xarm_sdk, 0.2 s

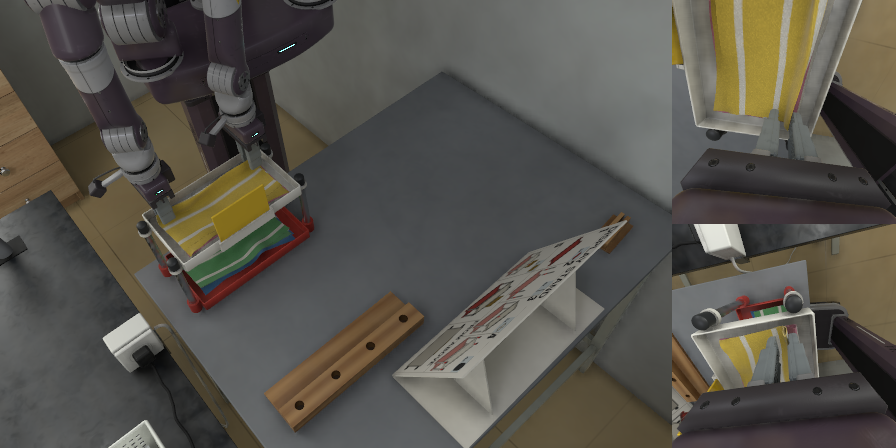R 274 -314 201, 0 0 -100, -99 -13 0, 16. L 246 -98 199, 0 0 -100, -99 -14 0, 18. Base. Camera 1125 -355 1122, -54 27 -80, 53 84 -8
right.set_servo_cartesian([273.9, -314.0, 200.6, -179.8, 0.0, -82.6])
right.set_gripper_position(147)
left.set_servo_cartesian([246.1, -98.4, 198.9, 179.9, 0.2, -82.0])
left.set_gripper_position(160)
base.move(0.0, 0.0, 0.0)

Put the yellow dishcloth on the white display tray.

right.set_servo_cartesian([269.5, -314.7, 202.1, -179.7, 0.0, -82.6])
left.set_servo_cartesian([241.7, -99.6, 200.7, 179.9, 0.2, -82.1])
left.set_gripper_position(168)
base.move(-0.1, 0.0, 0.0)
